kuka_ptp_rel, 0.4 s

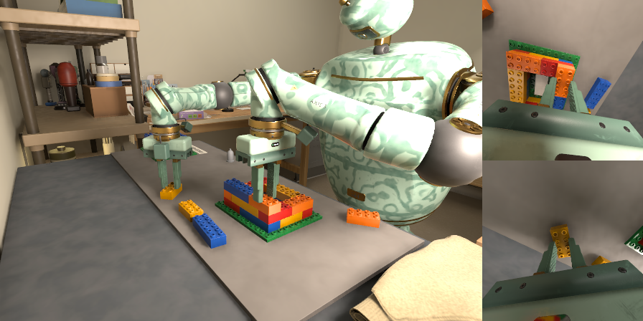R joints 100 32 -82 72 121 -113 32, 634 -218 40, 0 1 -100, -71 70 1, 24. L joints 94 16 -70 91 130 -136 35, 533 43 85, 0 -1 -100, 100 4 0, 24. Torso joints 188. Base. Camera 867 461 323, -53 -79 -30, -83 55 0

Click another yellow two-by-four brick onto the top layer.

R: PTP_REL {A1 -0.02, A2 0.07, A3 -0.03, A4 0.19, A5 -0.02, A6 0.03, A7 0.11}
R: GRIP(0.3)
L: PTP_REL {A1 0.31, A2 0.11, A3 -0.15, A4 0.36, A5 0.25, A6 0.11, A7 0.37}
L: GRIP(39.5)
